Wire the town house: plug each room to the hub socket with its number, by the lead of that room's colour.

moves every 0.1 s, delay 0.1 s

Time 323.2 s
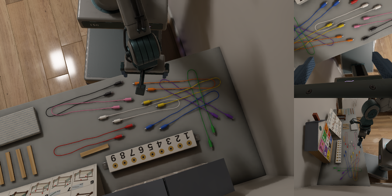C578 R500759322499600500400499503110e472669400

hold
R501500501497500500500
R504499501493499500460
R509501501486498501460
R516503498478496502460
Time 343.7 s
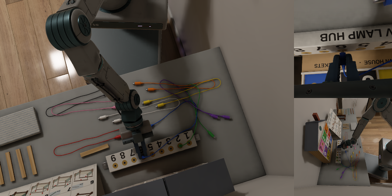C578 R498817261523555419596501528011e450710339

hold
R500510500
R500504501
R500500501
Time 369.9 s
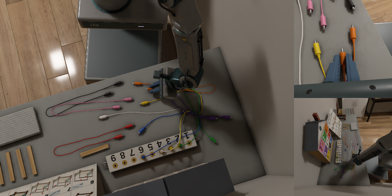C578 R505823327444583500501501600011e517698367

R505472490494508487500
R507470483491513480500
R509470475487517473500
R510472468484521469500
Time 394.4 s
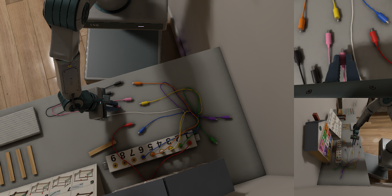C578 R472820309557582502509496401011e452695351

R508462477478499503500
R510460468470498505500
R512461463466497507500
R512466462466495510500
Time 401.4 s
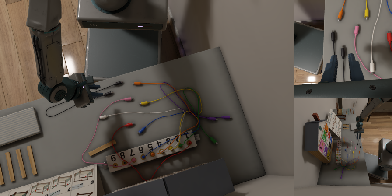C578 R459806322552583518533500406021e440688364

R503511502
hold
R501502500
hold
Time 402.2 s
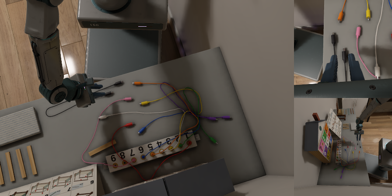C578 R460811322554582519533500406021e438691361

R506525501e498513485
R507528502
R506527502
R505522501
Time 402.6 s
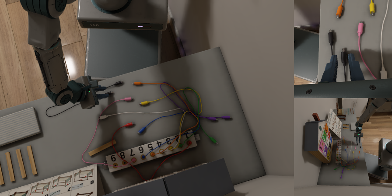C578 R463823323554582519533500406021e436697355

R503516501
R502509500
R501505500
R500502500
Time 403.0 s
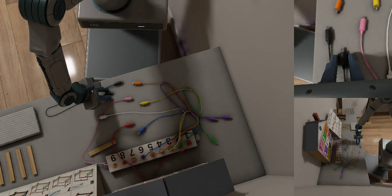C578 R463826323554582519533500406021e435699352

hold
R500502500500500500480
hold
hold
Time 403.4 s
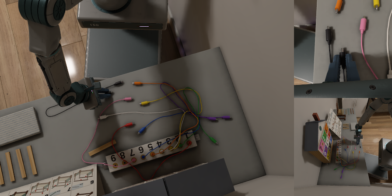C578 R463826323554582519533500406011e435700352

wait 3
R501498499
R501494499
R501486496498499502500
R500479492495497505500
R500475483490494511500
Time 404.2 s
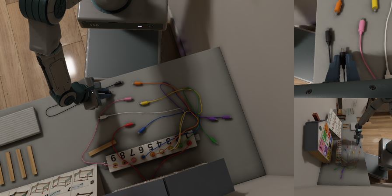C578 R464823322553583518534499406011e438695356

R501473475486491516500
R501474465480488522500
R501476458476485526500
R502478455474483528500
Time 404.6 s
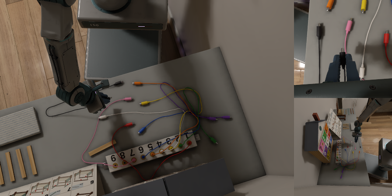C578 R463812311528596503548489413010e453685363

R502478453472482527500
R504478453471481525500
R506479454471480522500
R509481454470478519500
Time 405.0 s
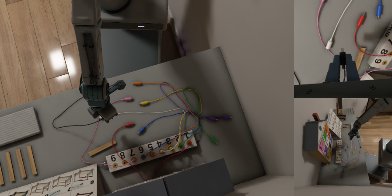C578 R465802290494593464577482439010e471680368

R511482454469477516500
R514485455469474513500e530511490
R517489456471471512500
R517498459475469512500
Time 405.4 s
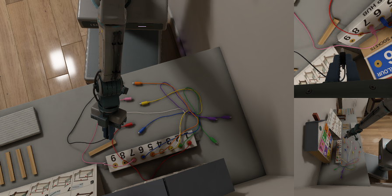C578 R471796271498569427596481480010e483684364

R520507465481469511500
R519519475488472511500
R516527483493477510500
R510531490497485507500
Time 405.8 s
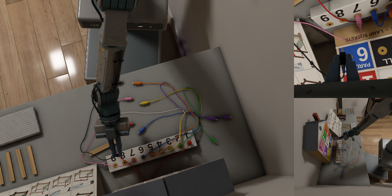C578 R478802260520555419598496521010e483695352

R506530496499492505500
R502522499
R500514500500499501500
R500506498
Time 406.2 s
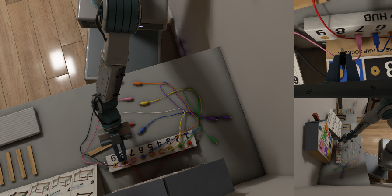C578 R480811259523555420596500528010e485702345

R500502497
R501500496
R501500496
R501500497
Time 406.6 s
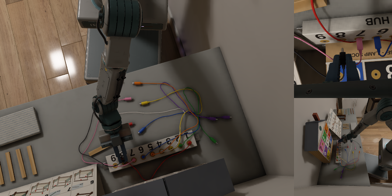C578 R480812257523555420596500528011e485703344

hold
hold
hold
R500502500
R500505500
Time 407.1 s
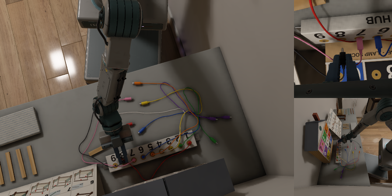C578 R481812257523555420596500528011e485703344

R500508500
R500509500
R500511500
R499513500
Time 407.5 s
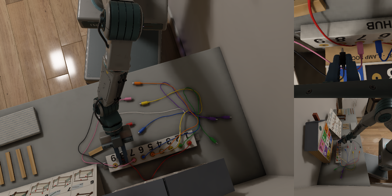C578 R481815257523555420596500528011e486706342

R500513500
R500514500e498510492
R500516500
R500515500
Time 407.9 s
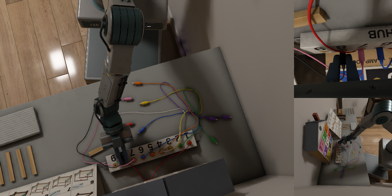C578 R481819256524553419596500528011e486709340

R500508501
R500504501
R500500501
R500496501
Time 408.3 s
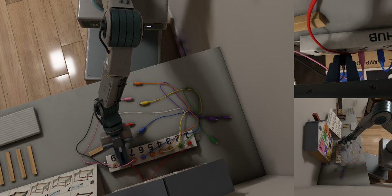C578 R481819256524554419596500528011e485708340

hold
R500495501
hold
hold
R500496501499500499510
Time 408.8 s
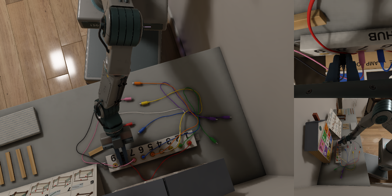C578 R481819256523556420596500528011e485708341

R500497501
hold
hold
hold
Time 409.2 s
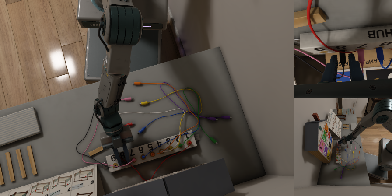C578 R481818257524555420596500528021e485707341

hold
R498498503
R497495508
R496491514500501500500
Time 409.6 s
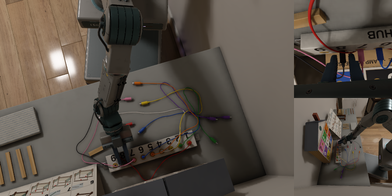C578 R480817259524555420596499528021e485706342

R496487518499503499500
R497485521499508495500
R499484522498514490500
R504485520497522485500
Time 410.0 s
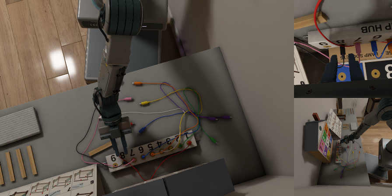C578 R479810267516551416599491514021e486700347

R507486518495529480500
R510488518493533476500
R510490518491534474500e522497513
R510491518491534473500e520498512
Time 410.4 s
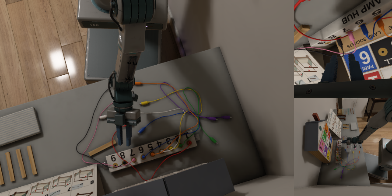C578 R482806274495542409590462477021e495697353

R509491519490534472500e519498512
R510491519489534471500e518498511
R510493520489533471500
R509494520489533471500
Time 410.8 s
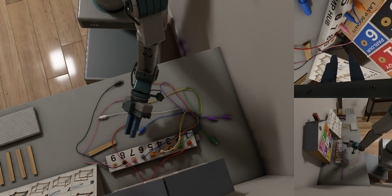C578 R487802282464536414543425450021e502696358

R509495521489533472500
R509496520488533472500
R509497520487533472500
R508497520486533472500
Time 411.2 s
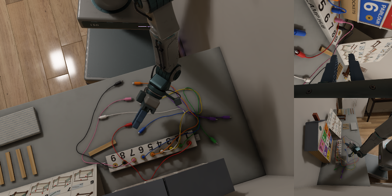C578 R491801290444540427494410456021e506695361

R508498520485533473500
R508499519484532474500
R508499519483532474500
R508499518482532474500
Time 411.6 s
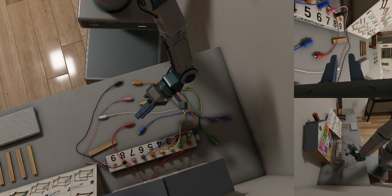C578 R495800299431550448443418498021e506694363

R509500518481532475500
R509501517481532475500
R509501517481533476500
R509500516481533476500
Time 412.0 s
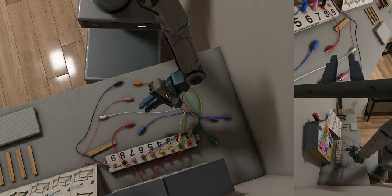C578 R498800306430562465430447548021e505692364

R510502516482533477500
R510502516482534478500
R509502515483535479500
R507506513485532481500
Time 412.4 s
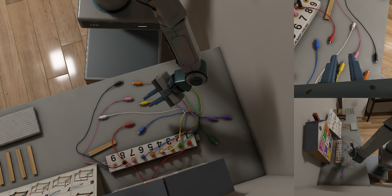C578 R502801311436574478448480583021e502689366

R505511511488527485500
R502515508491520489500
R500517505495513493500
R498514502498507496500
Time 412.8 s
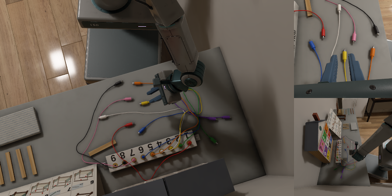C578 R503806315444581486475499597021e501689366

R498511500499502499500
R498506500
hold
hold
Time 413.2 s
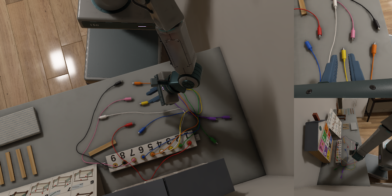C578 R503809315444582486476500597021e502690365

R500500500
R500501500
R499505499
R497510499
R494518498
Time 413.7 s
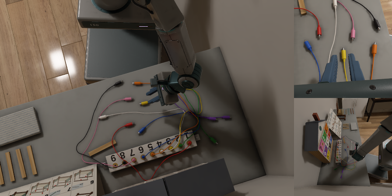C578 R502811315444582486476500597021e502691363

R492524498500501500500e509513490
R491527498
R493526498
R495521499
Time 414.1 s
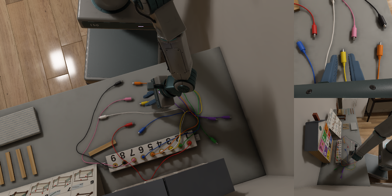C578 R499821314444582487477500597021e506697359

R497516499
R498510500
R499505500
hold
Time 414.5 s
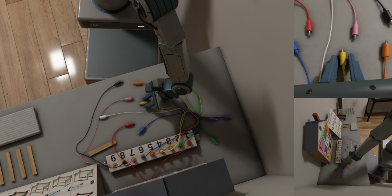C578 R498826314444582487477500597021e507700356

R500500500
R500500500500500500480
hold
hold
hold
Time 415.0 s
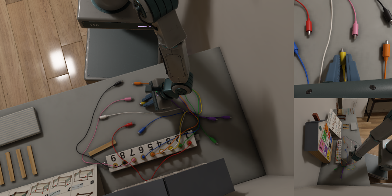C578 R498826314444582487477500597011e507700356

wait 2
R500497500
R500492500
R501483498500497499500
R504475495500493498500
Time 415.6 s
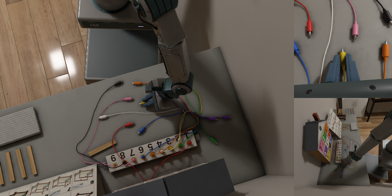C578 R498824314444582487477500597011e506698358

R509467489500486498500
R514462481500478498500
R519461473499469499500e485477522
R523464467499463500500e487481520
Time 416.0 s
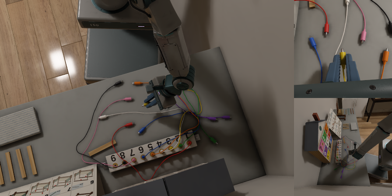C578 R503810308452584474454501589011e499688366

R526470463499459502500
R527476460499457504500
R525484460499456504500
R525491462500457503500
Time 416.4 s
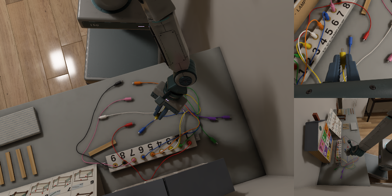C578 R514798290475582448409499542011e494685369

R524498463500458502500
R523503462500460500500
R521506462501467498500
R519507463501474498500
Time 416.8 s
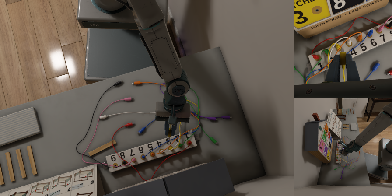C578 R523799277502582443400497493011e487688361

R515505466500483498500
R511503472499491498500
R507501480
R504501488500499499500
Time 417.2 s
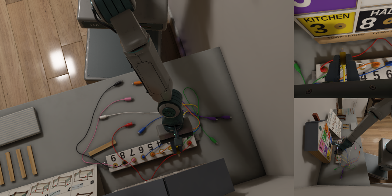C578 R528800263516582445404500472011e479695350

R502500494
R500500498500500500500
hold
hold
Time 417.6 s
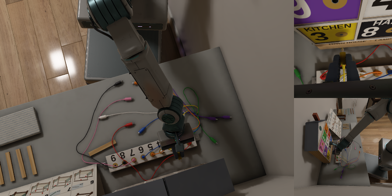C578 R529800262517582445404500471011e479696349

hold
R500500497
R501501493
R503502489
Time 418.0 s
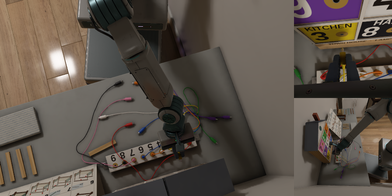C578 R529801261516582446404500471011e478697348

R503502486
R503501488
R502500491e502505495
R502500493
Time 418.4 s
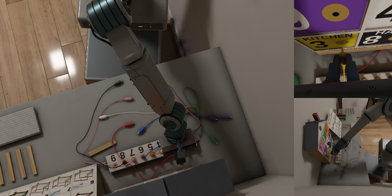C578 R530801256516582446404500471011e478701345

R503500493
R502500491
R502500489
R504500486
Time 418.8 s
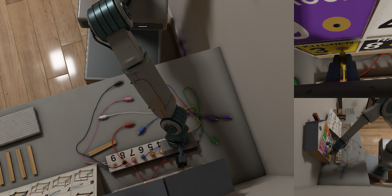C578 R531801254516583446404500472011e477703343

R505500485
R505500484
hold
R502500493
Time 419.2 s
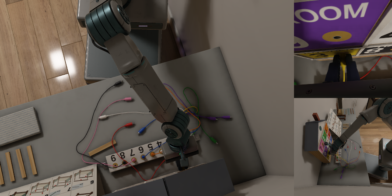C578 R532801252516584447404500472011e476706341

R501500497
R500500501
R499500503
R498500504
